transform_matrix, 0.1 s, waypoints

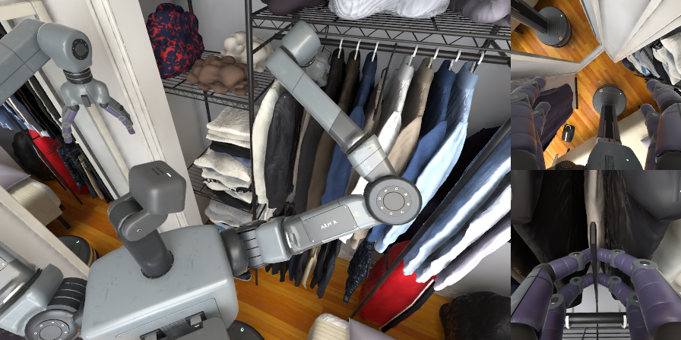R 472 -606 1725, 54 -55 -64, 71 70 0, 0, tips 22 -10 174, 22 9 174, -22 8 176, -22 -10 175. L 535 121 1651, 16 15 -98, 10 -99 -13, 151, tips 22 88 176, 22 -88 176, -22 -88 176, -22 88 176. Camera -255 -122 2080, 69 -25 -68, -35 -94 -2
right matrix: -0.448 0.711 0.541 0.472 0.452 0.703 -0.549 -0.606 -0.771 -0.001 -0.637 1.725; gripper: 0.000; thumb: 0.022 -0.010 0.174; index: 0.022 0.009 0.174; middle: -0.022 0.008 0.176; ring: -0.022 -0.010 0.175
left matrix: 0.982 0.098 0.163 0.535 0.074 -0.986 0.146 0.121 0.175 -0.132 -0.976 1.651; gripper: 0.151; thumb: 0.022 0.088 0.176; index: 0.022 -0.088 0.176; middle: -0.022 -0.088 0.176; ring: -0.022 0.088 0.176

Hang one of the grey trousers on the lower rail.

right matrix: -0.436 0.711 0.551 0.471 0.440 0.703 -0.559 -0.605 -0.785 -0.001 -0.619 1.728; thumb: 0.022 0.010 0.164; index: 0.022 -0.021 0.157; middle: -0.022 -0.023 0.157; ring: -0.022 0.023 0.156
left matrix: 0.982 0.099 0.159 0.535 0.077 -0.987 0.139 0.121 0.171 -0.125 -0.977 1.651
